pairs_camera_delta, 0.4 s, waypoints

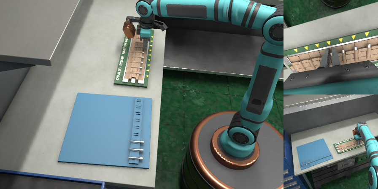R 18 -239 1404, -3 68 73, -11 72 -68, 9. Camera 896, 5 -68 -73

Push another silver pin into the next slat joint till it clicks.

position x=+1 y=+0 z=+1 rotation rx=+0.0 ry=-0.4 rz=+0.2 grip=+14
